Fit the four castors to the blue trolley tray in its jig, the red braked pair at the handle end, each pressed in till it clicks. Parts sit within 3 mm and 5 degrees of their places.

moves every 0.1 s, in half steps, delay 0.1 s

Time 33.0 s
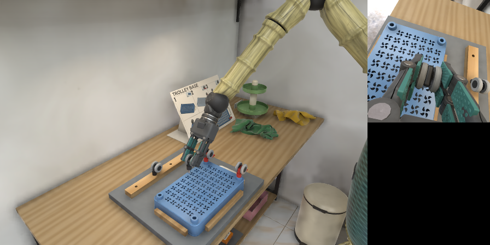C526 R502631433457577452426500567031e604495475

R509498394500500500500
R508500396
R508502398
R507504408500500500500
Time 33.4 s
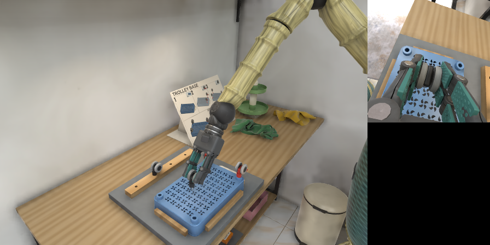C526 R503630409457577453426500567031e599495468

R507506424
R504512444500498500500
R503514466
R500510484
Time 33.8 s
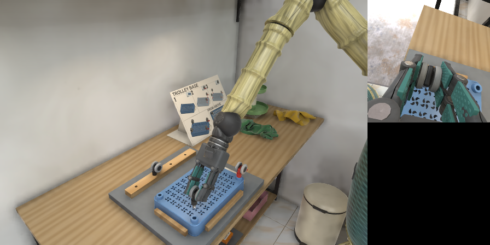C526 R504632395457577453426499567031e595498465

R501504494500500500500
hold
hold
hold
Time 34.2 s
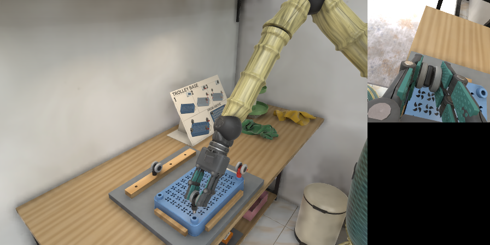C526 R504633393457577453426499567031e594498465

R500502502
R500506500
R500510500
R500510500
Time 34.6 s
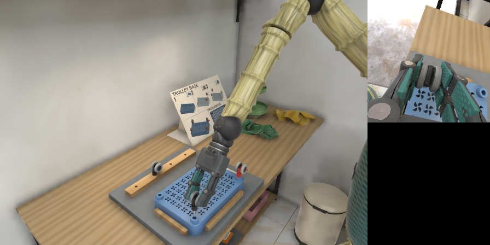C526 R504634393457577453426499567031e594499466

R500510500
R500510500
R500510498
R500508500
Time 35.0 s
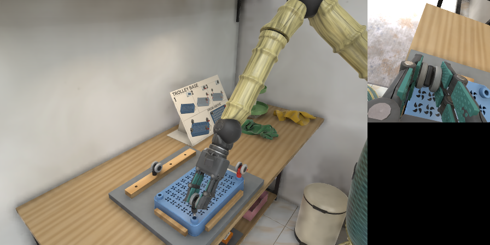C526 R504637393457577453426499567031e592502468

R500510500
R500510500
R500512500
R500510500
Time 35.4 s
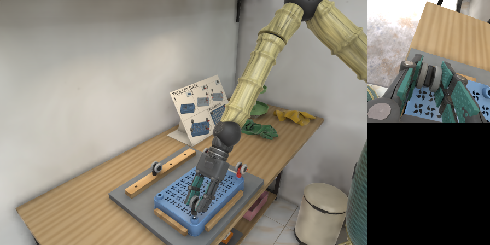C526 R504639393457577453426499567031e591504470

R500510500
R500510500
R502512500
R500512500
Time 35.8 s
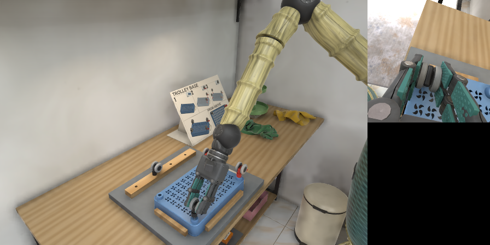C526 R504641393457577453426500567031e590507472

R500512500
R500512500
R500510498
R502516498
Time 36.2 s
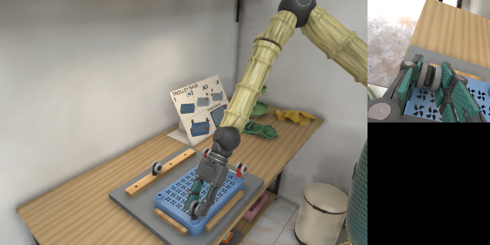C526 R504643393457577453426499567031e589509474

R500520498
R500524500
R500500500
hold
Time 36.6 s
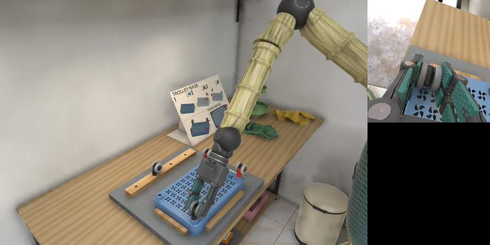C526 R504643393457576452426499567031e589510475

hold
R500500500
hold
hold
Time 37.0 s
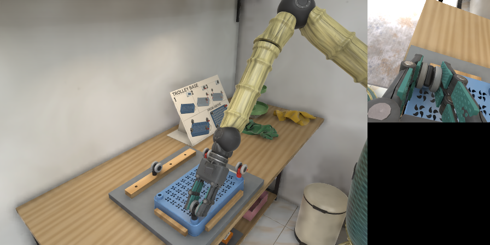C526 R504643393457577453426500567031e589510474

R502496500
R502494500
hold
hold
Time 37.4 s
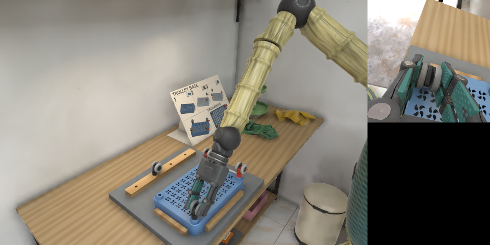C526 R504643393457577452426500567031e589509475

hold
hold
R500500498
R500502498502500498527
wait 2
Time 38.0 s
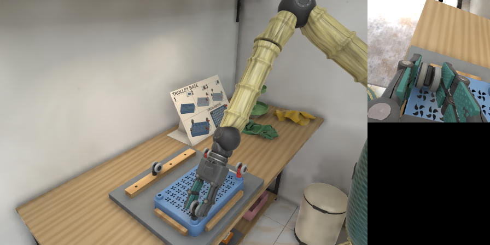C526 R504643393457577453426500567057e589508473

hold
hold
R500500500
hold
hold
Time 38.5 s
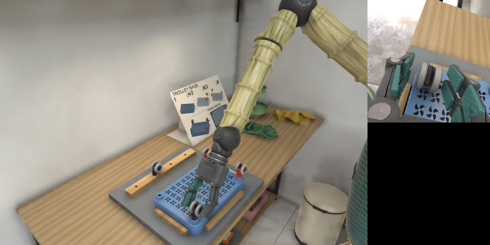C526 R504643393458577453426500567058e589508472

R500480500
R500458502
R497438508
R489432521
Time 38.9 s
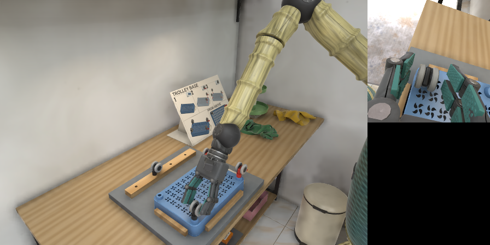C526 R504637394458577453426500567058e593500466

R469448550500500502500
R455470575
R445488591
R445496591498500500500
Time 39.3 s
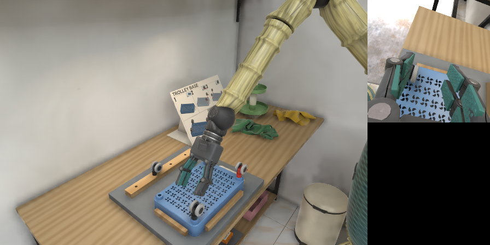C526 R497628406457577453426499567058e597493460

R447500588
R447500592
R447500592500500502500
R445500589
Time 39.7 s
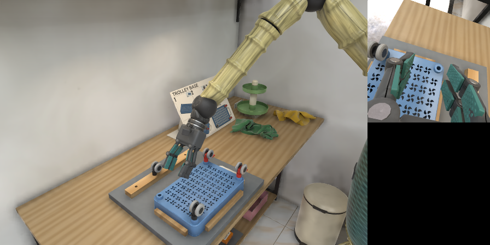C526 R485627426457576452425500567058e594498463

R447502590500502502500
R445502591
R447508588
R450518582500500502500
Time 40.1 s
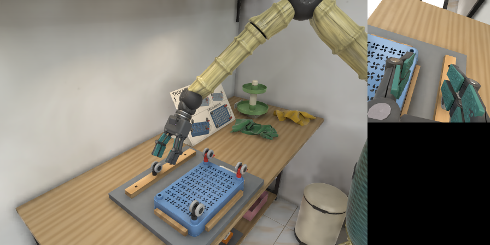C526 R474628446456576451426500567058e589506468

R461536565
R473546547500502502500
R487544524500502502500
R495534509
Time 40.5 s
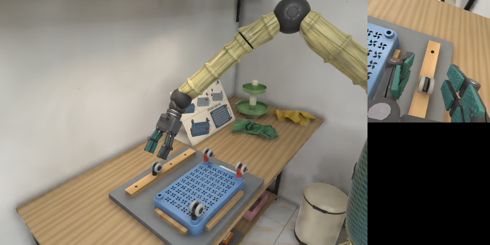C526 R467636459456575451426500567058e584516474

R500520502
hold
hold
R500498498
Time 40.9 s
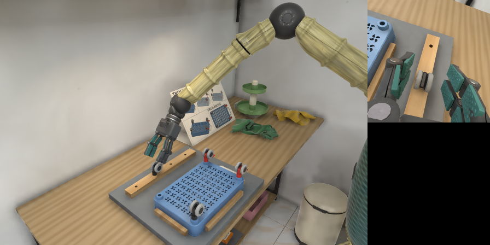C526 R466639459455575451426500567058e583518475

hold
hold
R500522498
R500544498
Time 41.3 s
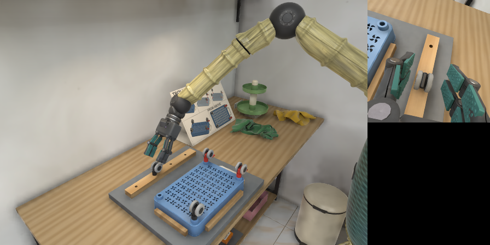C526 R466641459455575451426499567058e583519476

R498552498498500500500
R498546500498500500492
R500532500
R502522500
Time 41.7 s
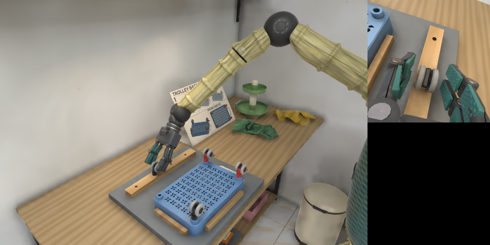C526 R466651459456575450426500567050e580526479

R500510500
hold
hold
R500500500500500500460
R500500500500500500460
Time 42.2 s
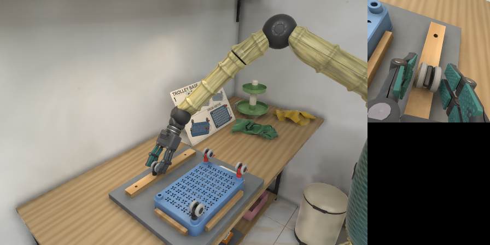C526 R466652459456575450426500567050e580527479

R500500500500500500460
R500500500500500500468
R500500500
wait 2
R500486500
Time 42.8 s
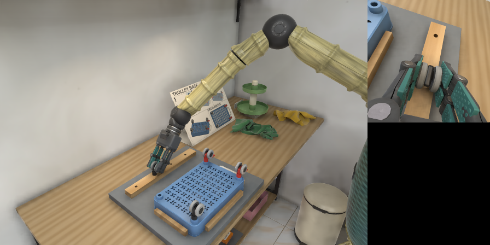C526 R466652459456575450426500567031e580527479

R500468498
R503448496
R503436490
R508432469
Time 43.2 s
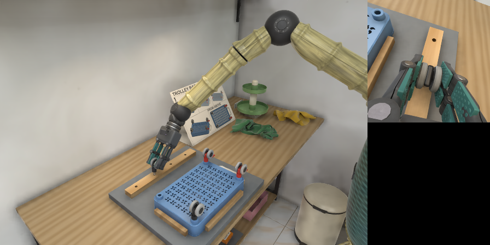C526 R466644459455575451426500567031e582520476

R514438441502500500500
R518454418
R521472406500500498500
R522490402500500498500
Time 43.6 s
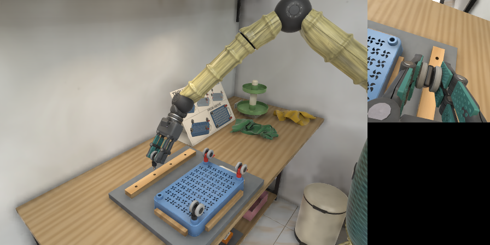C526 R469633445455575452426499567031e586509467

R521498404500500498500
R520500414500500498500
R518502430502500498500
R511506449
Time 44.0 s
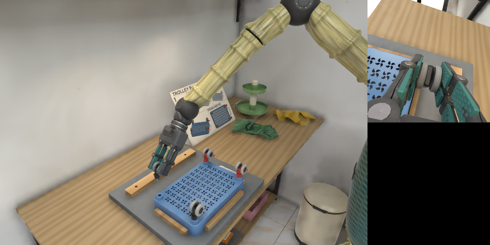C526 R474632426456576452426500568031e586504459

R509508465
R504506482
R503502494
hold
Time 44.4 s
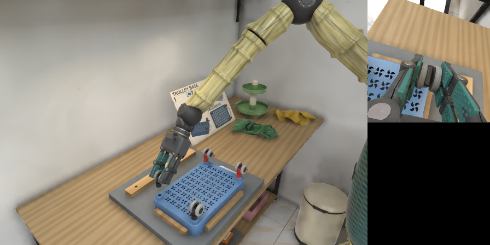C526 R475634419456576453426499568031e585504458

hold
hold
R500504500
R500508500
R500510500
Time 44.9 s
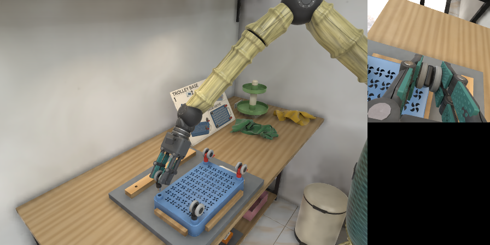C526 R475634419456576453426500568031e585505458

R500510500
R500508500502502500500
R500508500
R500508500
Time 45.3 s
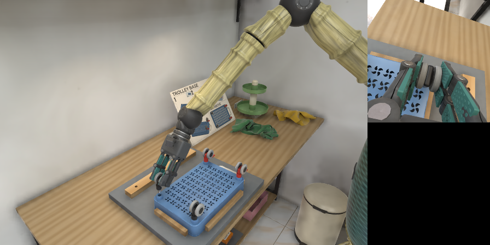C526 R475636419456577454427499568031e584506459

R500510500
R500510500
R500510500
R500510500
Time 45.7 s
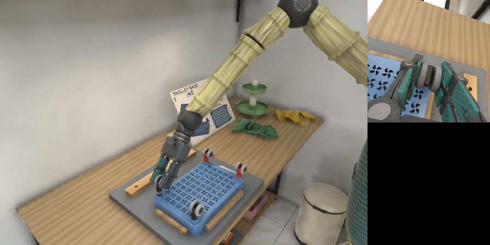C526 R475639419456577454427499568031e583508460

R500512500
R500512500
R500512500
R500510500
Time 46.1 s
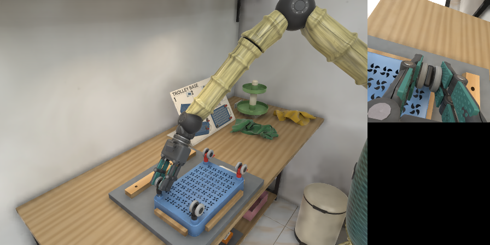C526 R475641419456577454427499568031e582510461

R500510500
R500510500
R500512500
R500512500
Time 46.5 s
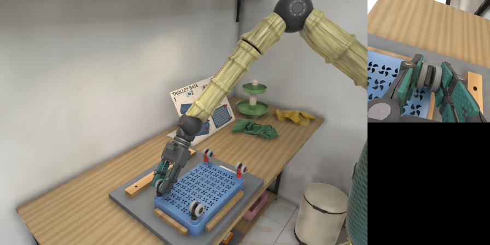C526 R475643419456577453427499568031e581511462

R500516500
R500520498
R500524498
R498500500
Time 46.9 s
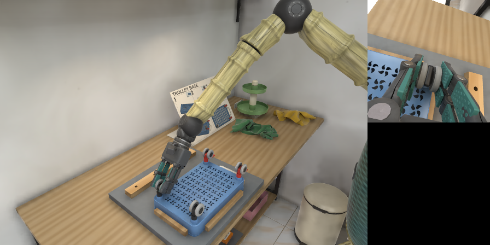C526 R475644419455576453427499568031e581512464

hold
hold
R500500500500500500500
hold
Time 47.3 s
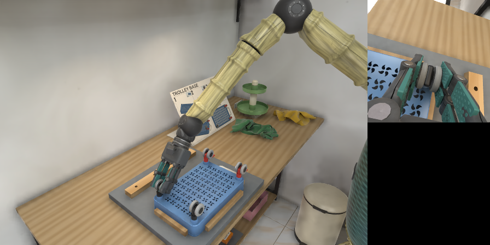C526 R475644419456576453427499568031e582512463

hold
R500498500
R500496500
hold
R500496500
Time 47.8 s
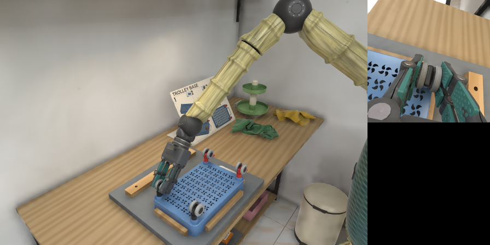C526 R475643419455576453427499568031e582512463

R500496500502500498500
hold
hold
R500500500
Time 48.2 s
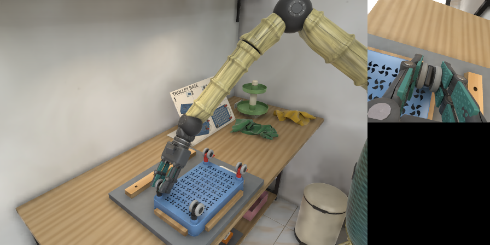C526 R475643419456576453427499568031e582511463

R500502500500500498527
hold
hold
hold
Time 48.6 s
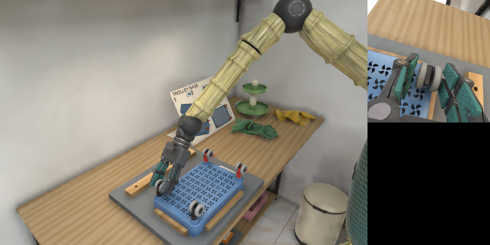C526 R475643419456577453427500568059e581511462

R502498500
R500480500
R502458500
R506438503
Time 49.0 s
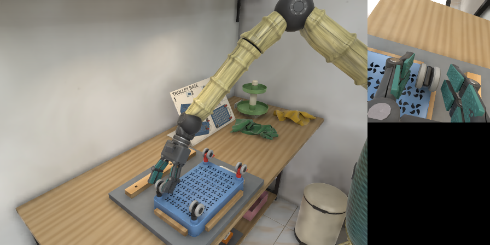C526 R475639420456577453427500568058e583508460

R511428510
R519430523
R526440530
R525458526
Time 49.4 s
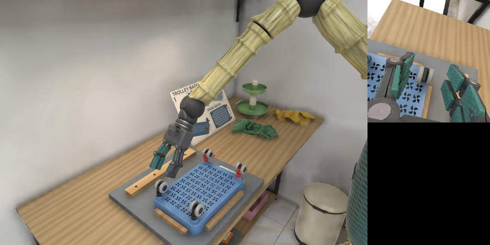C526 R479625424456577454427499568058e592497457

R520474519
R511486512
hold
hold
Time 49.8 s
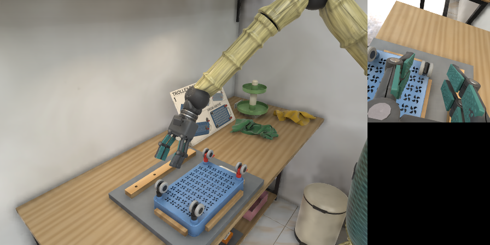C526 R482621426456577453427500568058e595494458

hold
hold
hold
hold
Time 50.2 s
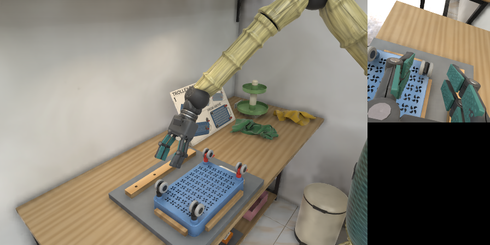C526 R482621426456577453427500568058e595494458

hold
hold
hold
hold
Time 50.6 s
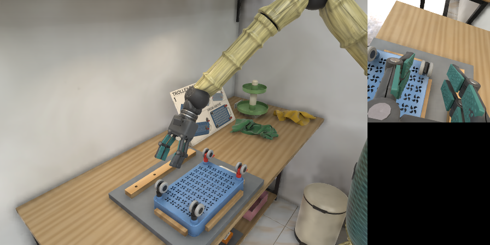C526 R482621426456577453427500568058e595494458

done
